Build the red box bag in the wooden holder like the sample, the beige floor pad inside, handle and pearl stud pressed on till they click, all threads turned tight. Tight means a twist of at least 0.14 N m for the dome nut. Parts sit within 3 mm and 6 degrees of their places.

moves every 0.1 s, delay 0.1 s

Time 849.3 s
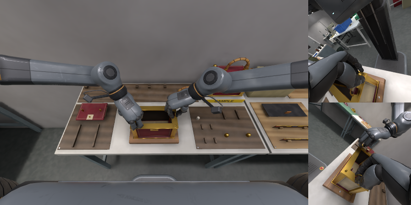C554 R522617322499600501400499500000t516537623i524555625m506552623r486542557e612525287 L478617310500600500434500575012t517467623i525439625m506439624r487459558e394534295 E500555

L502499500501556501500m500503499r500499499e542497531
L502499500501556501500
L502500500501556501500m500502499
L502500499501556501500t500489497i500506498
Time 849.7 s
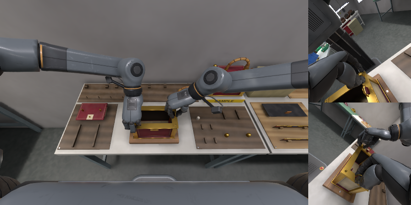C554 R522617322499600501400499500000t516537623i524555625m506552623r486542557e612525287 L478617310500600500511500599012t517468624i525439625m506439624r487458557e411534308 E500555

L501500499501556501500t500490497m500501499
L501500498501556501500e531486509
L501499498501556501500
L501499498501556500500t500489497
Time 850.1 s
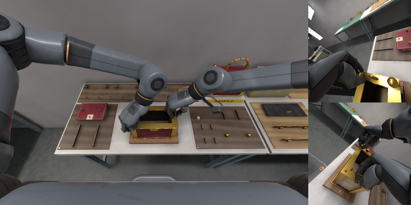C554 R522617322499600501400499500000t516537623i524555625m506552623r486542557e612525287 L478617310500600500580500560012t517468623i525439625m506439623r486458557e425531313 E500555

L501500498500556500500t500488496i499507497m500503499
L500500498501557500500e510479497
L500499498501554500500i499509497
L499499498501545500500t500487496i499510497m500505499
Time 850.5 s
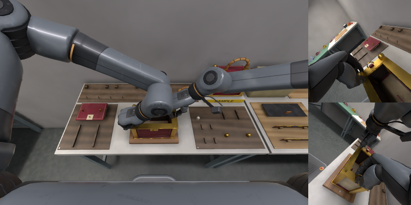C554 R522617322499600501400499500000t516537623i524555625m506552623r486542557e612525287 L479617310500600500598500482012t518466623i525438625m506439624r486458557e431524314 E500555

L499499498501533500500t500485495i499512497m500506498
L499499499500518500500
L499499499500506500500t499486496i499511497m500505498
Lt499488496i499509497m500504498
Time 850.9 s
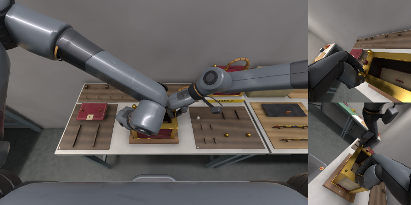C554 R522617322499600501400499500000t516537623i524555625m506552623r486542557e612525287 L479617310499600500578501437011t518466623i525438625m506439624r486458557e430519312 E500555

Lt499490497i499508497m500503499
L499500499t500493498i500505498m500502499
L499501499t500498500i500501500m500501500
L498501499501495500500t500501500i500499500m500499500
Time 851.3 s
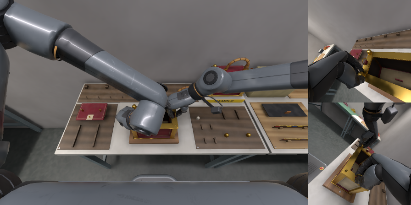C554 R522617322499600501400499500000t516537623i524555625m506552623r486542557e612525287 L479617310499600500577501437012t517466623i525438625m506438624r486458557e430519312 E500555

L498501499501484500500t500501500i500499500m500499500
L499501500501472499500t500502500i500498500m500498500
L500501501500461499500t500502500i500498500m500497500e503512504
L500500502500453499500t500505499i501495499m500495500r500501502
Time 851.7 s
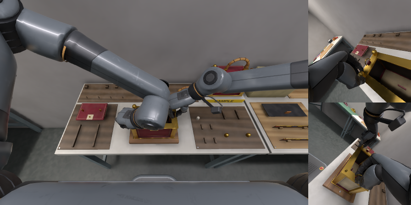C554 R522617322499600501400499500000t516537623i524555625m506552623r486542557e612525287 L478617310500600501592501462017t517469624i525435626m506436624r486458557e431522313 E500555

L500499502500449500500i500496499m500497500r500501505
L500499501500448500500t500503500i500498499r500502506
L500497501500449500500i500501500r500501506
L499494501499449499500r500501505
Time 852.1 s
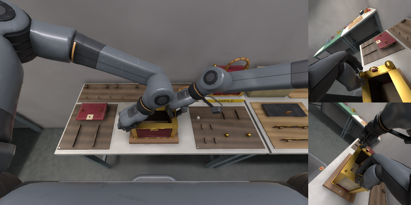C554 R522617322499600501400499500000t516537623i524555625m506552623r486542557e612525287 L478616310499600501593500536025t517473623i525431624m506433624r487460562e429528314 E500555

L499494501500449499500
L499495501500449500500r500500502
L499497501500449500500e471505488
L499500501500449499500
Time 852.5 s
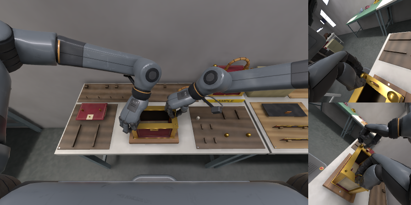C554 R522617322499600501400499500000t516537623i524555625m506552623r486542557e612525287 L478614310499600501542500591024t517474623i525433625m506433624r487460566e418533311 E500555

L499501500500450499500
L499501500500450500500
L499501500500449500500e463499472
L499503499500451499500
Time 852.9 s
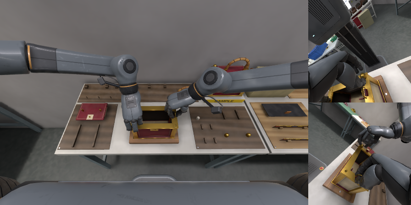C554 R522617322499600501400499500000t516537623i524555625m506552623r486542557e612525287 L478614310499600501468499595024t517474623i525433625m506433624r487460567e404534303 E500555

L499506499500459499500
L500508499500470499500
L500506500500485500500
hold
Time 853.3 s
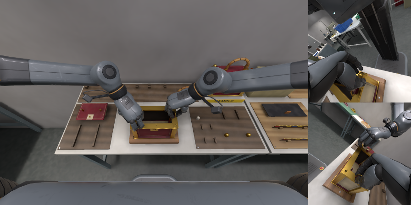C554 R522617322499600501400499500000t516537623i524555625m506552623r486542557e612525287 L478617310499600500424500564024t517474623i525433625m506433624r487460567e392534293 E500555

hold
L501501500501501499500t500499500i500501500
L501501501501502499500t500495500i500505500m500504500
hold
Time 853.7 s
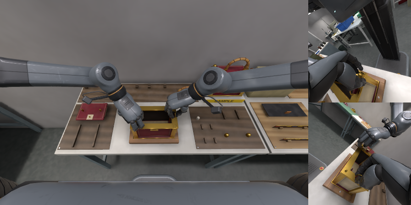C554 R522617322499600501400499500000t516537623i524555625m506552623r486542557e612525287 L478617310500600501423499564023t517473623i525433625m506433624r487460567e391534292 E500555

L501500501500502500500t500496500i500505500m500504500
Li500502500m500501500
L501500501500503500500t501488496i499507498m500505498r500500498
L501500501500512500500t501485495i499507497m500506497r500500497
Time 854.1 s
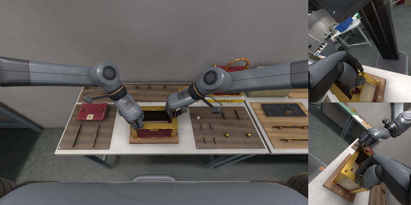C554 R522617322499600501400499500000t516537623i524555625m506552623r486542557e612525287 L478617310500600501425499566015t517469624i525438625m506437624r487460566e392535292 E500555

L501500501500523500500t501490497i500505498m500503499e515500516
L502500501500536500500t501490497i500506498r500500497
L502500500500546501500t501488496i499507498m500503499r500500497
L502499500500551501500t501486495i499508497m500505498r500500497
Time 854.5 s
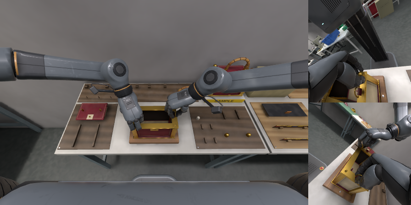C554 R522617322499600501400499500000t516537623i524555625m506552623r486542557e612525287 L478617311500600501457499590012t517467623i525438624m506439623r487460563e398535299 E500555

L502499499500552501500t501484495i499509497r500500497e540496526
L502499499500552501500t501483494i499510497m500506498
L501499498500552501500t501482493m500506497r500499497
L501499498500552501500t501481493i499512496m500507497
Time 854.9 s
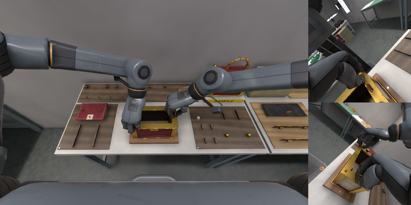C554 R522617322499600501400499499000t516537623i524555625m506552623r486542557e612525287 L478617311500600501531499595011t518467623i525438624m506440623r487460559e413534309 E500555

L501499498500552501500t501482494i499511497m500506498
L501499498500552500500r500499499
L500499497500553500500t501483494i499510497m500505498e523484504
L500499497500553501500t500486495i499509497m500504498r500499499
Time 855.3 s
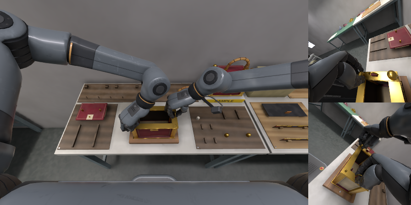C554 R522617322499600501400499499000t516537623i524555625m506552623r486542557e612525287 L478617310501600501588499547011t518467623i525438625m506440623r487458557e425532314 E500555

L500499498500552501500t499488496i499507497m500503499
L499499498500552500500t499489497i499507498m500502500
L499499498500551500500t498491497m500501499
L499499498501544501500t498490497i499509497
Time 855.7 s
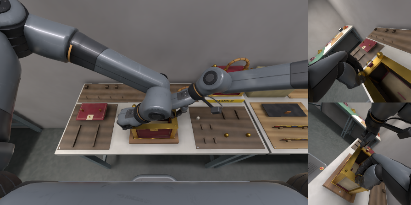C554 R522617322499600501400499500000t516537623i524555625m506552623r486542557e611525287 L478617310500600500596500473011t518466623i525437625m506441624r486458556e431525314 E500555

L499500499501534501500i499510497m500502499
L500500500500519500500t499491498m500500501
Lt500493498i499510497m500499501
L500500501500501500500
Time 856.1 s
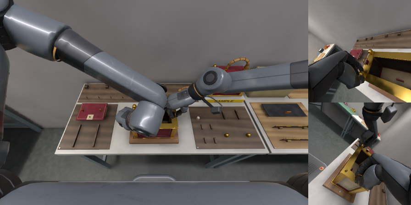C554 R522617322499600501400499500000t516537623i524555625m506552623r486542557e612525288 L478617310500600501577501437011t517466623i525436625m506442623r486458556e430519312 E500555

Li499508498
L500501500t500494499i500506499
L501502501t500498500i500502500
L501502502500499501500t500501500i500499500
L501502502i500499500m500499500
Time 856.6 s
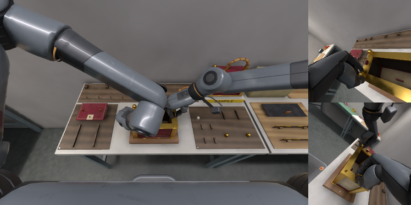C554 R522617322499600501400499500000t516537623i524555625m506552623r486542557e612525288 L478617310499600501577501437012t516467623i525436626m506441623r486458556e430519312 E500555

L501502502500497500500t500502500i500498500m500498500
L501501502500488500500t500502500i500497500m500497500e503503502
L500501502500478500500t500504500i500496500m500496500
L500500502500467500500m500496500
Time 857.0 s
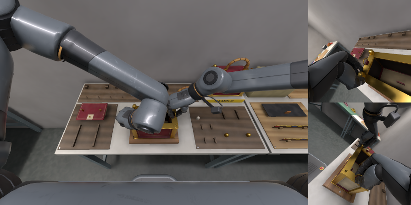C554 R522617322499600501400499500000t516537623i524555625m506552623r486542557e612525288 L479617310499600501585501447018t516470623i525433625m506438623r486458556e431520313 E500555

L500500501500460500500m500498500
L500500500500462500500i500500499m500498500r500501504
L500500500500470500500t501501500i500501499m500498501r500501505
L500500500500483499500r500501505
